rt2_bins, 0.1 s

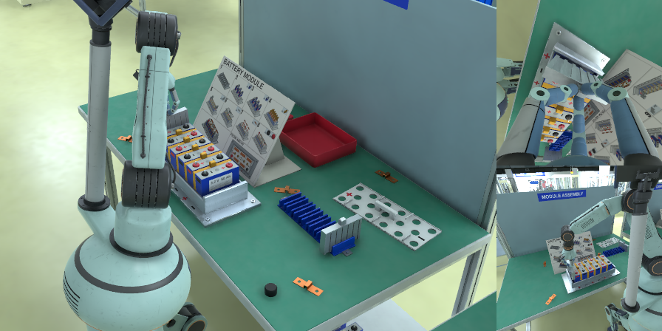R 231 431 182, 12 0 -99, 99 0 12, 8, tips 0 -11 144, 11 6 144, -11 6 145. Base. Camera -502 -1191 1153, 45 70 -56, 84 -54 0

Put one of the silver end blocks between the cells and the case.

0 128 128 120 128 128 128 255 128 128 128 128 128 128 128 128 128 128 128 128
